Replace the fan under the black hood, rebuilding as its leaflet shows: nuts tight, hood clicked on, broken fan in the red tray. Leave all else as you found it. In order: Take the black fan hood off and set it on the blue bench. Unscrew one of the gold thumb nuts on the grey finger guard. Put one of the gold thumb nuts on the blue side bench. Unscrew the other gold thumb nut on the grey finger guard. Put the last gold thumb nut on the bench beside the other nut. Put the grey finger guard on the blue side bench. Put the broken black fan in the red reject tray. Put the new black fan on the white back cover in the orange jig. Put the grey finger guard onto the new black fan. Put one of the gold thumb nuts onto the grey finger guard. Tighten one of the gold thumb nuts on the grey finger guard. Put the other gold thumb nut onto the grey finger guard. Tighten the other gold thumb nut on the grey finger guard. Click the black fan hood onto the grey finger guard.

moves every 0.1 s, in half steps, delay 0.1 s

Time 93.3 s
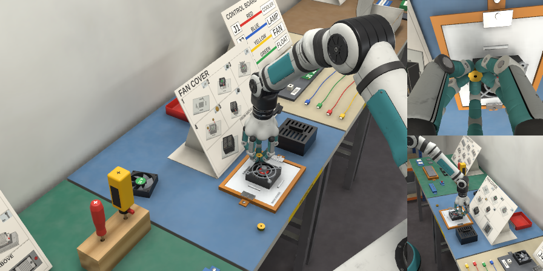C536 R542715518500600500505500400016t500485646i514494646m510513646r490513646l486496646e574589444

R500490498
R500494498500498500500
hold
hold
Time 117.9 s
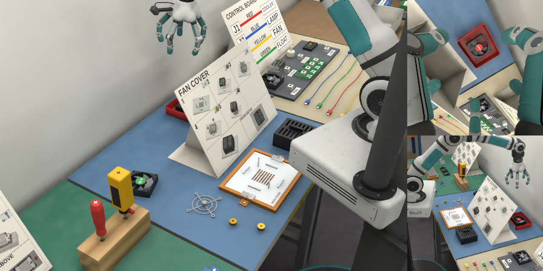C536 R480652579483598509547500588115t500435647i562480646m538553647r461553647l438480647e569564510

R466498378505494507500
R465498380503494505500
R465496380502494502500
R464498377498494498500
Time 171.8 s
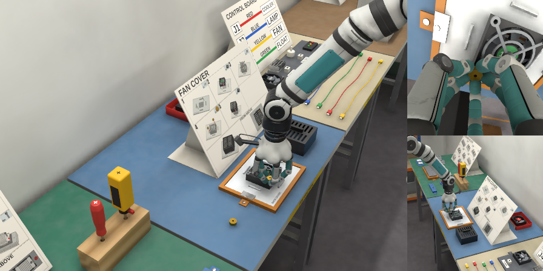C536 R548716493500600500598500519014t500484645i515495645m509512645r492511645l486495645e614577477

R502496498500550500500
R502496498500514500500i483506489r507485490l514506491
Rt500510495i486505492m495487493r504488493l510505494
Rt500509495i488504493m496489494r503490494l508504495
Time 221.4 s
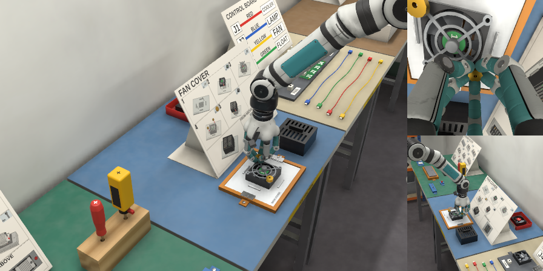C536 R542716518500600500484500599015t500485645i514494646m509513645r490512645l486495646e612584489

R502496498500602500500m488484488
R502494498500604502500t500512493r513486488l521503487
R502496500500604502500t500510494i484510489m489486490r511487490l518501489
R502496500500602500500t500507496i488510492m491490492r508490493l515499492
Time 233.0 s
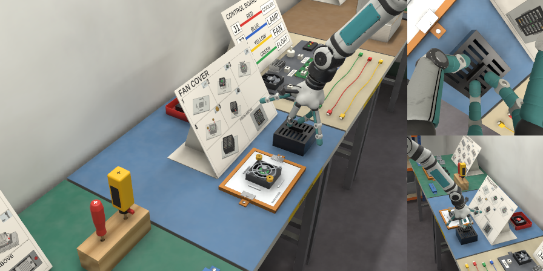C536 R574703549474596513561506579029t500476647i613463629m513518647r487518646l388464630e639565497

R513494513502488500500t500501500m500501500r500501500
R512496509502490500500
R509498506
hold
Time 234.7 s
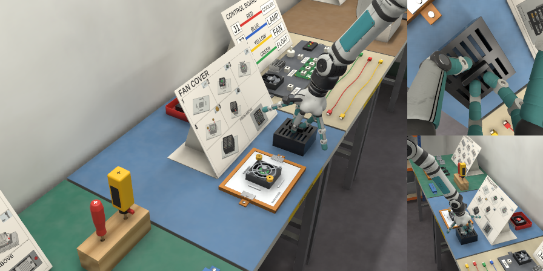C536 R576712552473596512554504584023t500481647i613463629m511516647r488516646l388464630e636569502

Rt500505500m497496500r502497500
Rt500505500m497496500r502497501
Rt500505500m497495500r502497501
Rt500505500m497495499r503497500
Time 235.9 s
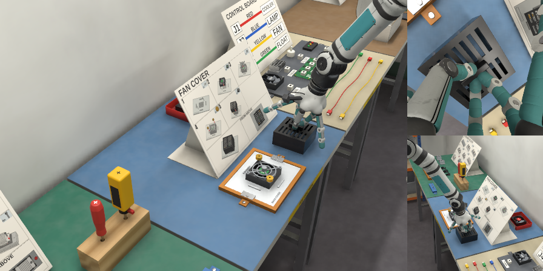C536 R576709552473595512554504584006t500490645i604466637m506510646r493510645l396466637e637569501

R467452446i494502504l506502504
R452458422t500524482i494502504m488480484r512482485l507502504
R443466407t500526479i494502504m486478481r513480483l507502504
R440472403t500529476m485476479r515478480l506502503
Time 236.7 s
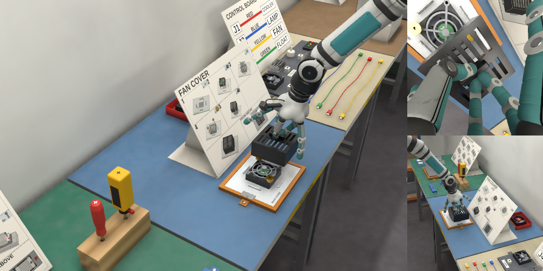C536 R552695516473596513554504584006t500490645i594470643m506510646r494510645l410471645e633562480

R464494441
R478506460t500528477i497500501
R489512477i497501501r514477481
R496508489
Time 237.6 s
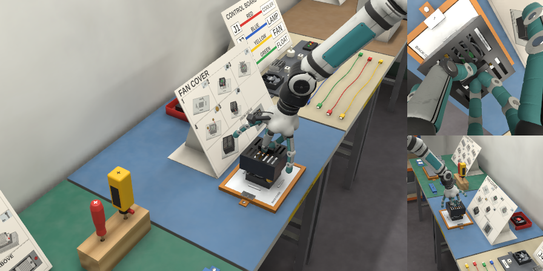C536 R545697506473596512554504584006t500490645i590471645m506510646r494510645l411471645e629563476

R504516501
R504522501
R502524500
R502524498
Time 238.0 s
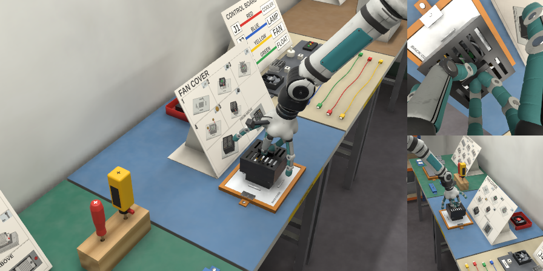C536 R545701506475596514554502584006t500490645i590471645m506510646r494510645l411471645e627565477

R502522498i499500500m486475479r513477481
R504518499
R504514501
R502512500
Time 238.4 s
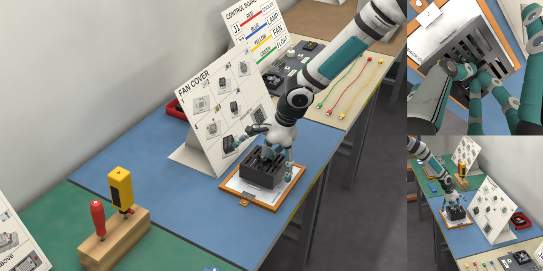C536 R545707506475596514554502584006t500490645i589471645m506509646r494509645l411471645e623568478

R502508500
R502506498
R502504498
R502502500
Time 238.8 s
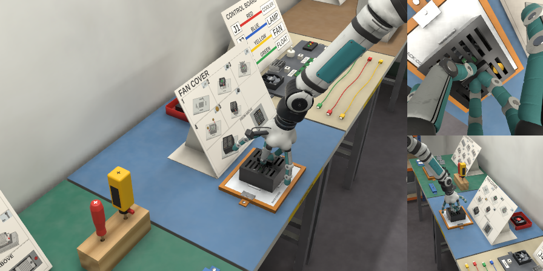C536 R545709506475596514554501584006t500490645i589471645m506509646r494509645l411471645e622569478

R502500500
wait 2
R502504500
R502510500
R504514501
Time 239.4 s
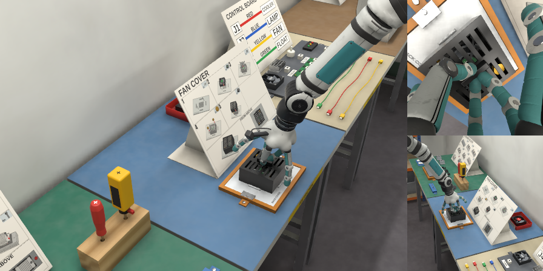C536 R545710506474596515554502584006t500490645i589471645m506509646r494509645l411471645e622570478

R504518501
R504520501
R504522499m484477479r515478481
hold
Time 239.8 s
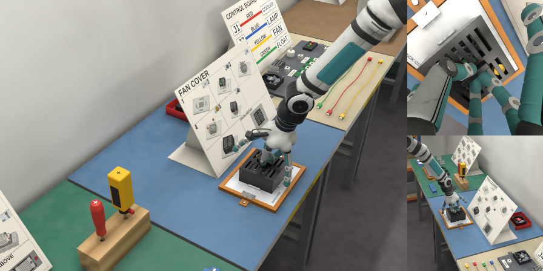C536 R545710506474595515554502584005t500490645i589471645m506509645r494509644l411471645e621570478

hold
R504514501
R504506501
R504502501
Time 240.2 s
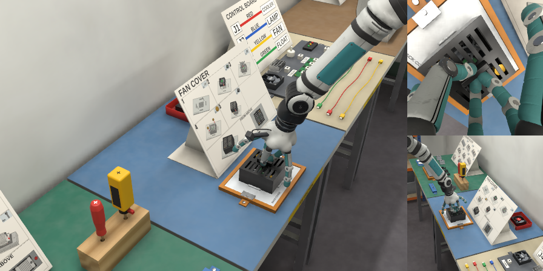C536 R545710506474595515554502584005t500490645i589471645m506509645r494509645l411471645e621570478

R504498501
R504496501
R504494501
hold
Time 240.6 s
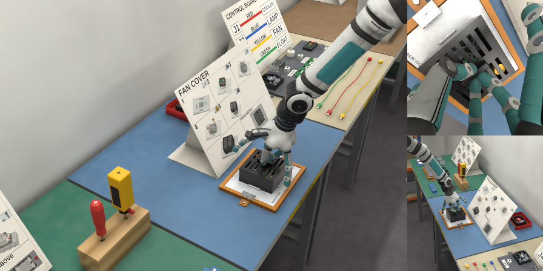C536 R545710506475596514554501584005t500490645i589471645m506509645r494509645l411471645e622570478

hold
R502496500t500523483m488482485r512483486
Rt500508495m496493496r504494496
Rt500499500m500501500r500501500
hold
R502498500t500500499m500500499r500500499
Rt500500499m500500499r500500499
Rt500498500i503499499m502503500r498502500l497499499
Rt500493500i510497495m505506500r496506500l490497495
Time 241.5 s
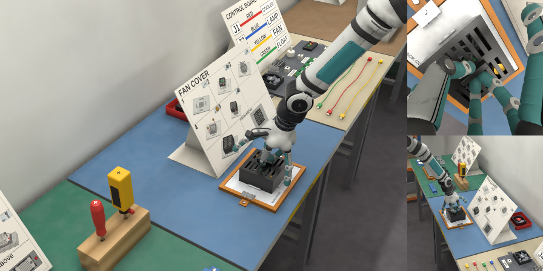C536 R545710506475596514554502584011t500486645i589471645m507511646r492511645l411471645e622570478

Rt500487500i513496493m507508500r494509501l487496492
Rt500487501i513496492m508510501r492510501l488496492
Rt500492501i512496492m506507501l489496492
Ri510497492r495507502l490497492
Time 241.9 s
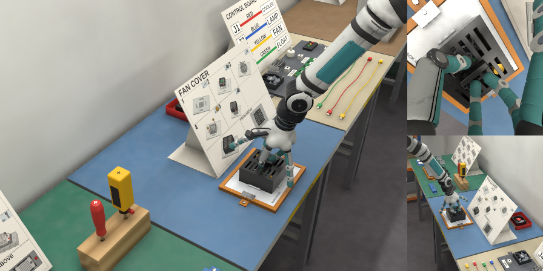C536 R545709506475596514554502584034t500473646i603467637m514520646r486519645l397466637e622569478

Ri508497494r496505502l493498494
Rr496505502l495499496
R504496499r496505502
R504472499r496505502
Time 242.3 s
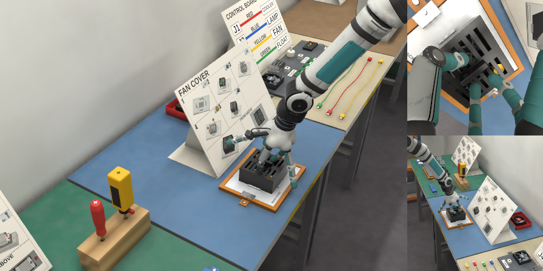C536 R545709506475596514554502584039t500472646i612464630m516523647r485522645l388464630e622569478

R506444499i501500499r496505502
R524422493r500500501
R544412485r502498500
R557418482r502497499
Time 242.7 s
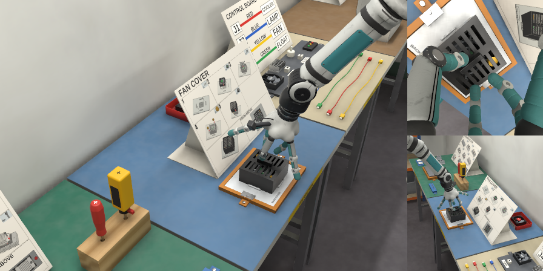C536 R549696505474596514554502584043t500472647i612463629m516523647r481526648l388464630e634560474

R564434479
R553452483
R539466488
R522482493
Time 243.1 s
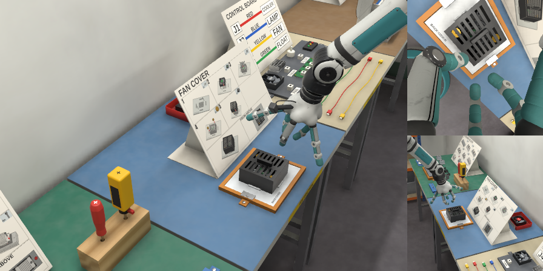C536 R560683501474595515554502584041t500472647i613463629m516523647r483524647l388464630e648553470

hold
hold
hold
hold
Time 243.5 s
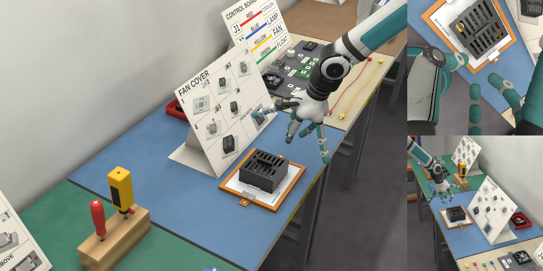C536 R562682500474596514554502584041t500472647i613463629m516523647r483524647l388464630e649552469

hold
hold
hold
hold
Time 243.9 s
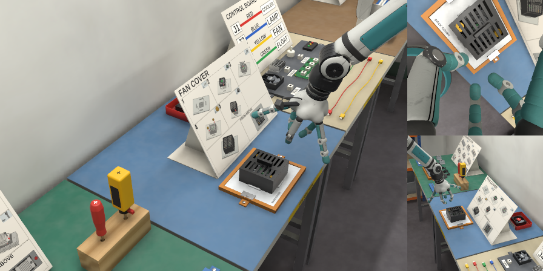C536 R562682500475596514554502584041t500472647i613463629m516523647r483524647l388464630e649552470

hold
hold
hold
hold
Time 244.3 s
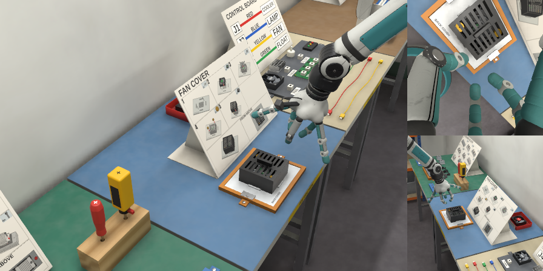C536 R562682500475596514554502584041t500472647i613463629m516523647r483524647l388464630e649552469

done
